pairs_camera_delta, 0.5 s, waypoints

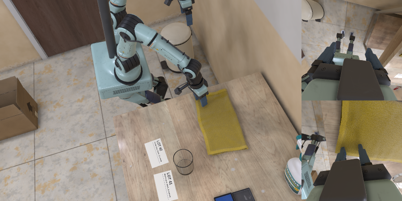R 234 -1 1506, 29 58 76, 47 60 -64, 40. L 183 -427 1649, 19 58 79, 22 76 -61, 94. Camera 1267, -19 -58 -79

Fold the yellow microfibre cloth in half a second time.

R: position x=-14 y=-10 z=+11 rotation rx=+0.1 ry=-0.1 rz=+0.0 | L: position x=+0 y=+0 z=+0
